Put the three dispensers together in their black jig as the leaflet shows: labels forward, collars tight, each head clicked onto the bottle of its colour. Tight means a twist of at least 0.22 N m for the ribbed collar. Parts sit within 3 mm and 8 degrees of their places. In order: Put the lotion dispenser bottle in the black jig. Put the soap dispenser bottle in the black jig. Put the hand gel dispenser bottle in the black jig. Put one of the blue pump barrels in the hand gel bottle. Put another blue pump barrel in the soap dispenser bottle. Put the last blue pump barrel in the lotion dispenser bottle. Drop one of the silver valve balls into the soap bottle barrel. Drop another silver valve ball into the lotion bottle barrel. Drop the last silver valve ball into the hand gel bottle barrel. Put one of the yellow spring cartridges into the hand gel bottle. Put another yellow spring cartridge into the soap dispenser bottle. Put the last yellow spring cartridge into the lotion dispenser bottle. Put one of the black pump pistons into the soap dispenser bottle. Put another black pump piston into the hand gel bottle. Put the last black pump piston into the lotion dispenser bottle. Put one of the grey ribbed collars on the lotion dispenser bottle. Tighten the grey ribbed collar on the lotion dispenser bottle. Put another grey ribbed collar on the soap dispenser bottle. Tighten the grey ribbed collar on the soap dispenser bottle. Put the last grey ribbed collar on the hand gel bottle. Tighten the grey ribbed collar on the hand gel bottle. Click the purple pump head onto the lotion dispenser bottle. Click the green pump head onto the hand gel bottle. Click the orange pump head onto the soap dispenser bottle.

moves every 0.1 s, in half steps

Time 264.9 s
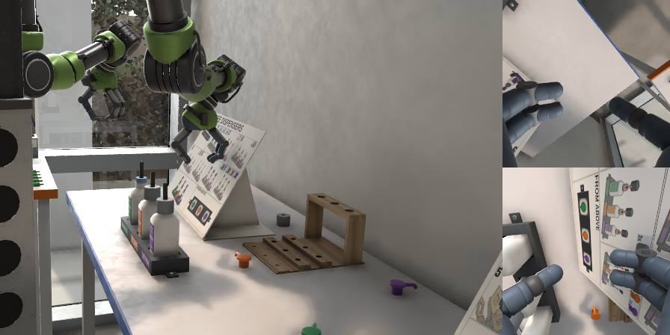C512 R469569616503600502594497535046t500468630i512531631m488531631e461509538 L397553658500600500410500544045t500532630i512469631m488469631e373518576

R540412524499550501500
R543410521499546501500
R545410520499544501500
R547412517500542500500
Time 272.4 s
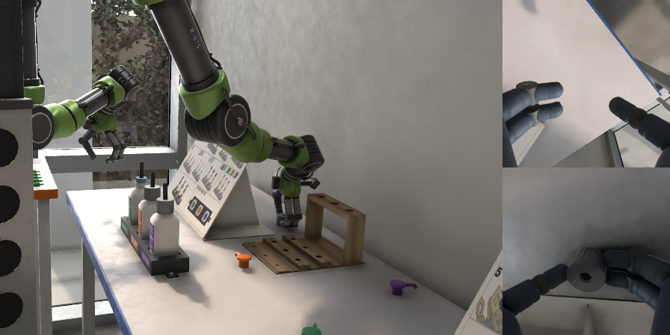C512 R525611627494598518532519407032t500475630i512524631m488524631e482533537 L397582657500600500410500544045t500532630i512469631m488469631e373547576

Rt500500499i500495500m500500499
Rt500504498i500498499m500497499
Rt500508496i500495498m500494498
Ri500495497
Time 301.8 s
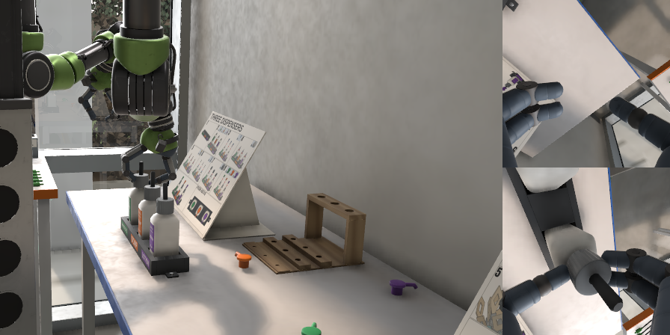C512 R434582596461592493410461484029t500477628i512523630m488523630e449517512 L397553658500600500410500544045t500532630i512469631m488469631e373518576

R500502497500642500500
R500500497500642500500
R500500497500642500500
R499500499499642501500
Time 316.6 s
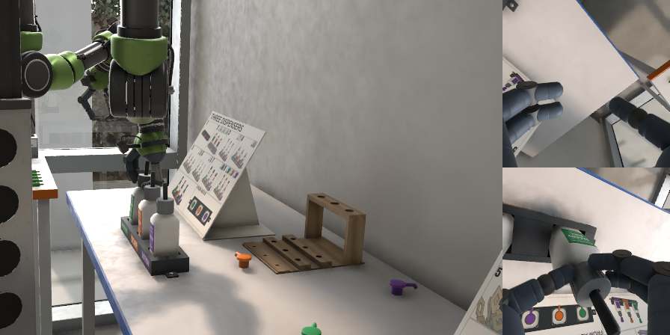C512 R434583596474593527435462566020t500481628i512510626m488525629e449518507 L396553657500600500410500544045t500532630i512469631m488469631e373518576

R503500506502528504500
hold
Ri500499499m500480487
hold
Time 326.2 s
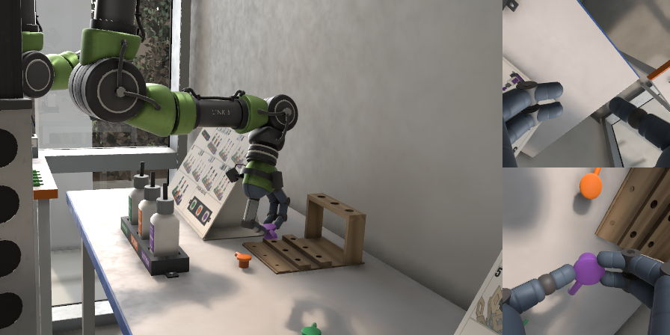C512 R507587532519597514558477578021t500481628i512519630m488520630e439517491 L397553657500600500410500544045t500532630i512469631m488469631e373518576

R366452503521576495500
R370444505520578502500
R373438504516578509500
R380432506513578515500
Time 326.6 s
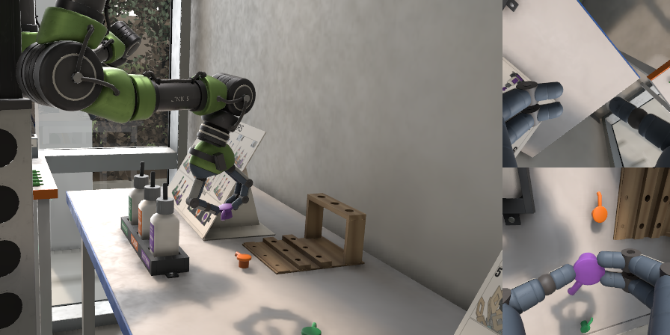C512 R488579533526595514583470547021t500481628i512519630m488520630e425511475 L397553657500600500410500544045t500532630i512469631m488469631e373518576

R388430508509576522500
R399432515505576527500
R407436520502574530500
R419442525500574527500
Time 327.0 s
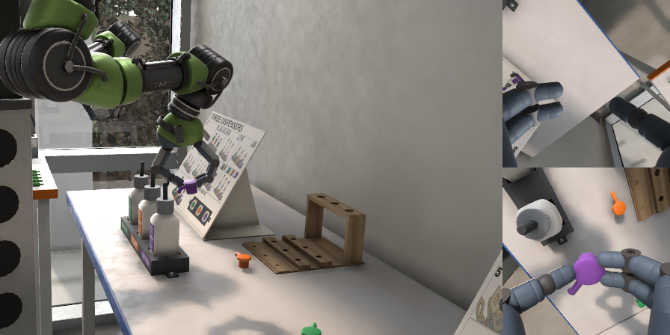C512 R470567535519598507598481505021t500481628i512519630m488520630e423507464 L397553657500600500410500544045t500532630i512469631m488469631e373518576

R430450531497570524500
R442462533496564521500t500514493i500488494m500486493
R449472534495556517500
R460484531496546510500
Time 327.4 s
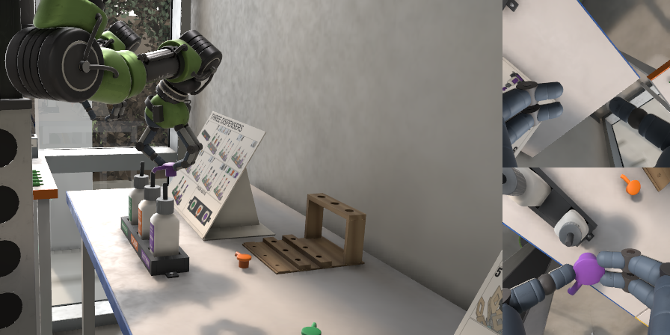C512 R459560540508600500594492468021t500481628i512518630m488520630e428507460 L397553657500600500410500544045t500532630i512469631m488469631e373518576

R470492529497534506500
R480498522500524503500t500510496i500491496m500488495
Rt500509497i500492496m500489495
hold
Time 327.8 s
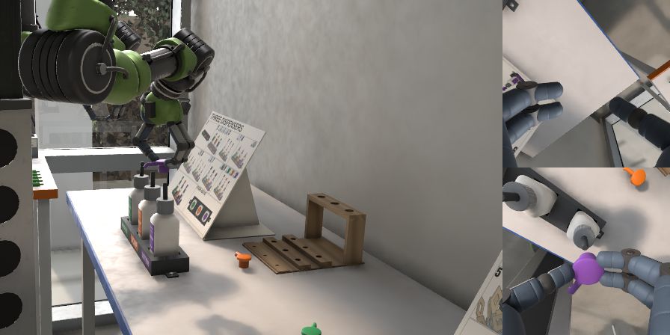C512 R455559544506600497588494452022t500480629i512518630m488520630e433507459 L397553657500600500410500544045t500532630i512469631m488469631e373518576

Rt500510495m500490495
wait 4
R500500497
hold
hold
hold
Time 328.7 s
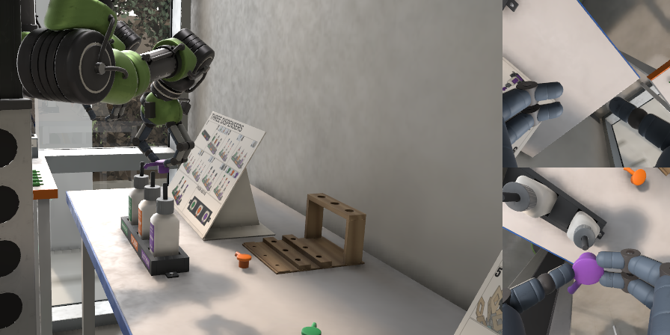C512 R455559544505600497588494452022t500480629i512518629m488519630e433507458 L397553657500600500410500544045t500532630i512469631m488469631e373518576

R503510506500502511500
R507520510499506521500
R507526510501506520500
R506524505
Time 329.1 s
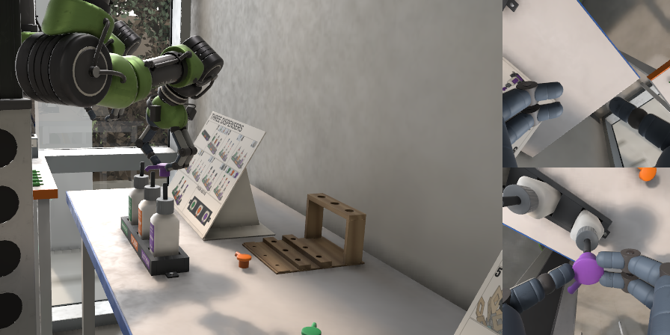C512 R456562545497600497587501450022t500480629i512518629m488519630e430509463 L397553657500600500410500544045t500532630i512469631m488469631e373518576

R501520501
R500516500
R499512499
R499510499
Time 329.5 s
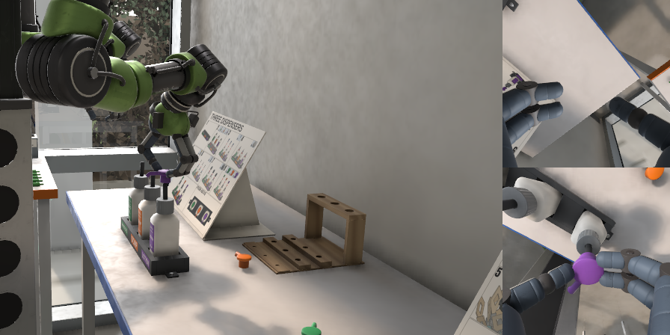C512 R456565546495600498586503450022t500480629i512518629m488519630e430509464 L397553657500600500410500544045t500532630i512469631m488469631e373518576

hold
hold
hold
R499504499499500507500
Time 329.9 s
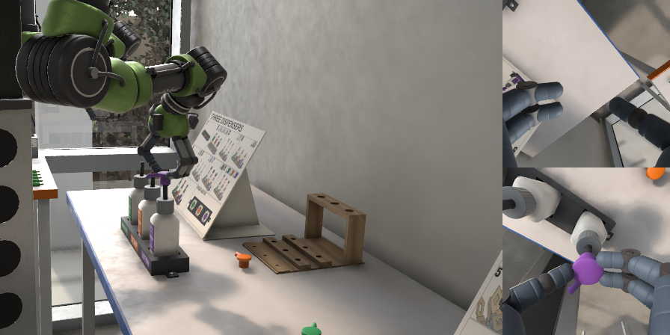C512 R456566546495600498586503450022t500480629i512518629m488519630e430509464 L397553657500600500410500544045t500532630i512469631m488469631e373518576

R500508497498500511500
R500512497
R499516499t500512494
R499518499t500513493i500491496m500489495
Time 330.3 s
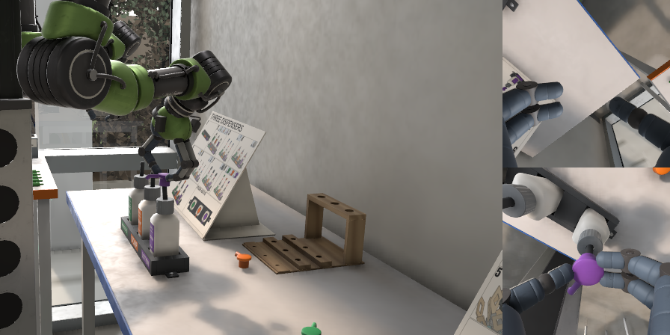C512 R456567546490599497586507450021t500480629i512518629m488519629e429510466 L397553657500600500410500544045t500532630i512469631m488469631e373518576

R499520499t500515492i500490496m500488495
R500520497t500515492m500487495
R500520497
Rt500516491m500488496
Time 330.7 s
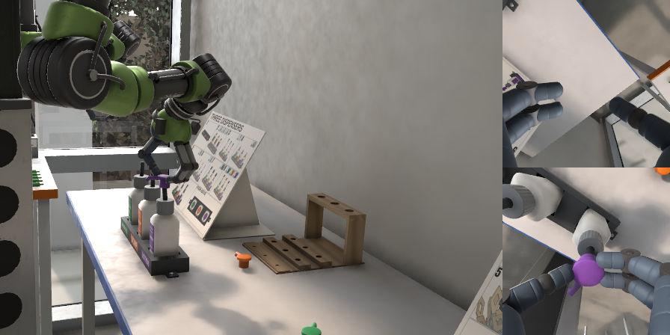C512 R456568546490599497586507450021t500481628i512518628m488520629e430510467 L397553657500600500410500544045t500532630i512469631m488469631e373518576

hold
R500502497
R498492496
R498484496
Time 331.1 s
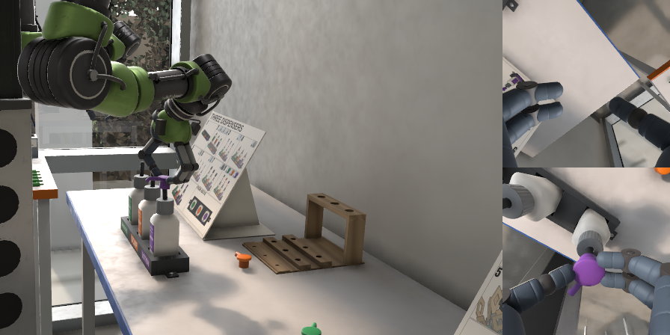C512 R456568546490599497586507450021t500481628i512518629m488520629e430510466 L397553657500600500410500544045t500532630i512469631m488469631e373518576

R499480499
R499482499t500511494i500491496m500489495
Rt500509495i500492496
hold
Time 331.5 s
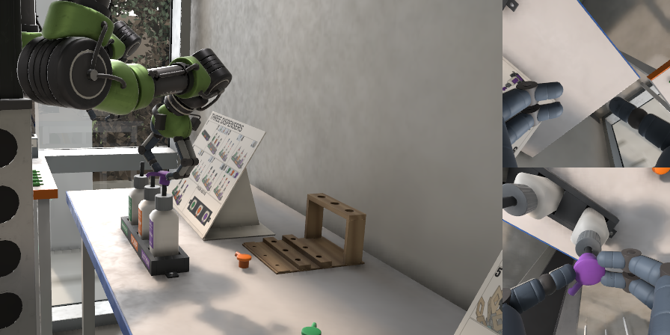C512 R456566546490599497586507450021t500481628i512519630m488521630e429510466 L397553657500600500410500544045t500532630i512469631m488469631e373518576

Rm500490496
hold
hold
R500504500501502496500
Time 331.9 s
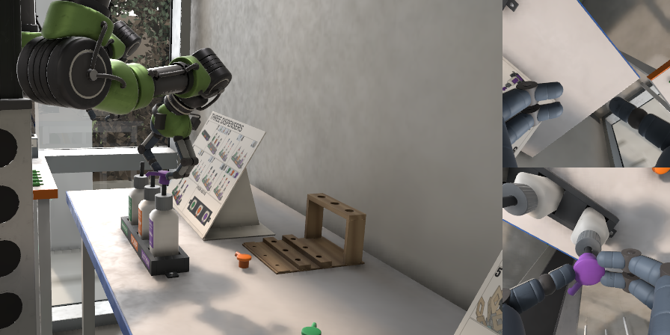C512 R456566546490599496586507450021t500481628i512519630m488521630e429510466 L397553657500600500410500544045t500532630i512469631m488469631e373518576

R500510503503502491500
R499512501
R499512501501502499500
R499508499496500510500
